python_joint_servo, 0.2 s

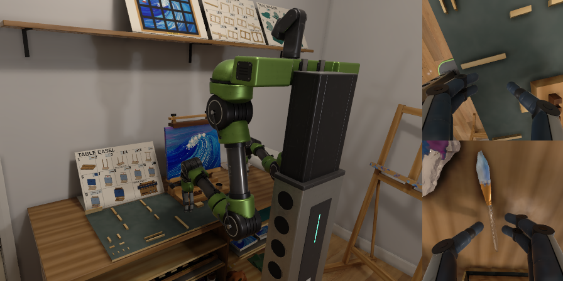R joints 20 12 88 23 -67 150, 582 -352 37, -1 8 -100, -99 -15 0, 33, tips 0 -24 145, 12 29 148, -12 23 147. L joints -3 -24 133 11 -71 163, 369 186 85, 0 0 -100, 94 -34 0, 49, tips 0 34 145, 12 -32 146, -12 -32 146. Torso joints 610. Base. Camera -618 842 773, 75 -59 -29, -60 -79 6
right.servo_j([0.352, 0.217, 1.540, 0.408, -1.175, 2.622])
right.gripper.move(0.033)
right.move_thumb(0.000, -0.024, 0.145)
right.move_index(0.012, 0.029, 0.148)
right.move_middle(-0.012, 0.023, 0.147)
left.servo_j([-0.048, -0.411, 2.313, 0.198, -1.232, 2.843])
left.gripper.move(0.049)
left.move_thumb(0.000, 0.034, 0.145)
left.move_index(0.012, -0.032, 0.146)
left.move_middle(-0.012, -0.032, 0.146)
torso.move(0.610)
base.move(0.000, 0.000, 0.000)

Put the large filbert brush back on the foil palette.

right.servo_j([0.365, 0.192, 1.685, 0.399, -1.290, 2.661])
right.gripper.move(0.030)
right.move_index(0.012, 0.024, 0.147)
right.move_middle(-0.012, 0.022, 0.147)
